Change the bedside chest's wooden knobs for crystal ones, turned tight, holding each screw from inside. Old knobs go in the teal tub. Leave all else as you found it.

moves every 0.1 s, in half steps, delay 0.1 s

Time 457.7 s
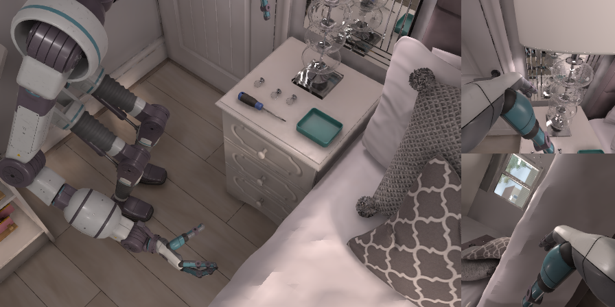C555 R471875417595496530531509405119t521486652i530630654m506630655e325818463 L529742564544587479455501411119t521513652i530370654m506370654e482637646

hold
R500500500
R501500502 B500498500
R501500506 B499496501
R503500510 B499495501
R504500511 B499493501
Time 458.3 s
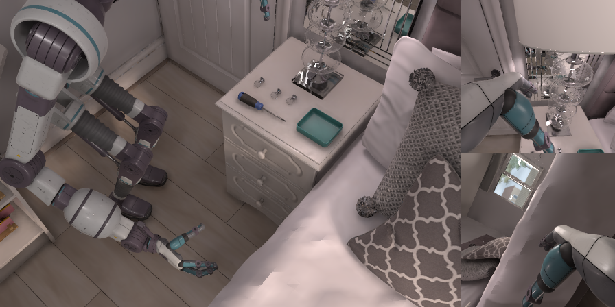C555 R471875417595496530531509405119t521486652i530630654m506630655e325818463 L529742563544587479455501411119t521513652i530370654m506370654e482637645

R505500513 B498491502
R506500515500502500500 B498490502
R505500518 B498489502
R507500521 B498487502
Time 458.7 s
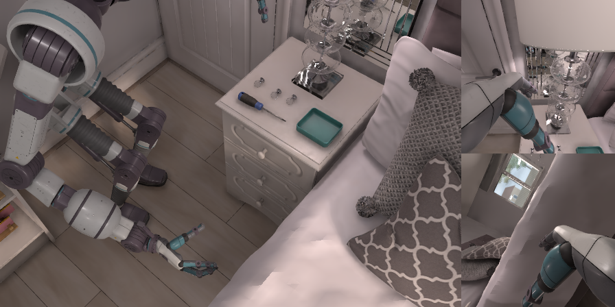C555 R471875417595496530530509405119t521486652i530630654m506630655e324819462 L527742560544587479456501410119t521513652i530370654m506370654e479637642

R507500521 B497486503
R508502523 B497486503
R509502525500502500500 B497485503
R509500525 B497484503
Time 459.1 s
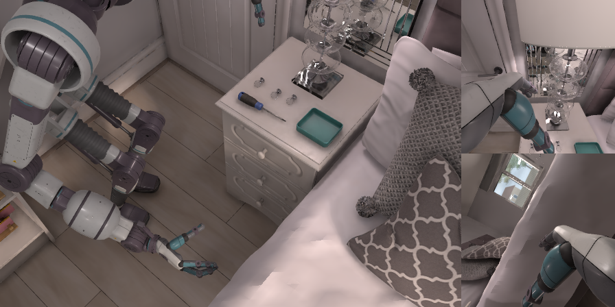C555 R471875417595496530531509405119t521486652i530630654m506630655e322820461 L524742556544587479457501410119t521513652i530370654m506370654e476637637

R509500525 B497484503
R507500526 B497484503
R508500527500502500500 B497483503
R510500526 B497484503
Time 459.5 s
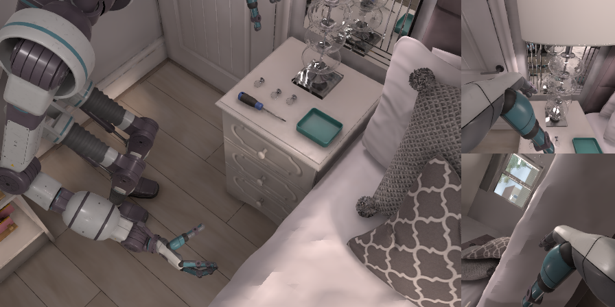C555 R471875417595496530530509405119t521486652i530630654m506630655e321821459 L520742550545587480458501409119t521513652i530370654m506370654e472637631

R509500525 B497484503
R508500523 B497485503
R508500523 B497486503
R507500521500502500500 B498487502
